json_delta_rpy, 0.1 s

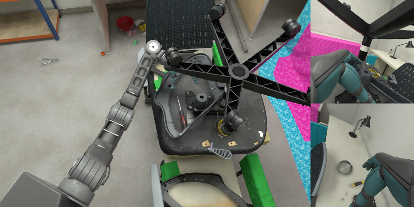R 548 18 1190, 0 0 -100, 100 0 0, 96, tips 15 -12 123, 21 106 124, 4 106 125, -13 107 122. L 155 804 971, 57 -59 -57, -80 -56 -21, 96, tips 15 12 123, 21 -105 124, 4 -105 125, -13 -106 122. Base. Camera 340 200 1890, -25 43 -87, 89 46 -3

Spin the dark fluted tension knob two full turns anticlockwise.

{"left": {"position": {"x": 10.9, "y": -0.3, "z": -1.7}, "rotation": {"roll": 0.0, "pitch": 0.0, "yaw": -1.2}, "grip": 0.82, "thumb": {"thumb_x": 0.0, "thumb_y": -1.5, "thumb_z": 0.1}, "ring": {"ring_x": 0.0, "ring_y": 1.0, "ring_z": 0.1}}}
